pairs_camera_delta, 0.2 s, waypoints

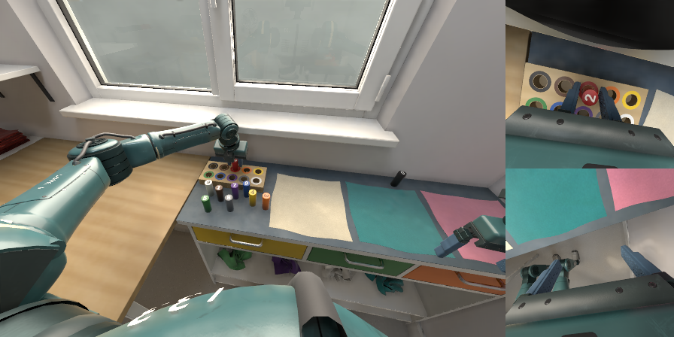R 495 202 406, 0 74 67, 97 17 -19, 110. L -69 -23 716, 5 48 87, 98 12 -13, 35. Base. Head 15 42. Camera 1300, 0 -74 -67

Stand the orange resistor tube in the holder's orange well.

R: position x=+0 y=+0 z=+0 | L: position x=+0 y=-18 z=-16 rotation rx=+0.0 ry=+0.0 rz=-0.1
